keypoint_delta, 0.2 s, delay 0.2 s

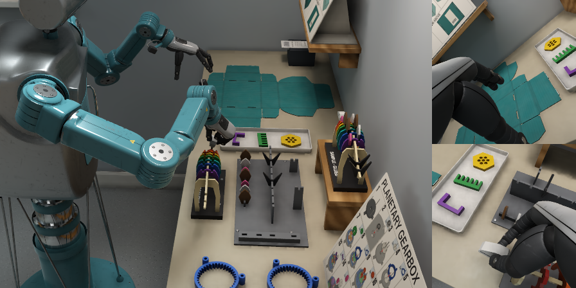R -8 906 1431, -34 82 46, 91 42 -6, 3, tips 15 34 124, 16 60 124, 7 45 63. L -79 826 1734, 20 98 2, -97 21 -11, 96, tips 15 12 123, 21 -106 124, 4 -106 125. Base. Camera 1013, 0 54 84, 100 0 0

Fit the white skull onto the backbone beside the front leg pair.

R481492509533522486527513486t501509497i501491497m500500500 L500500500500500500500500500
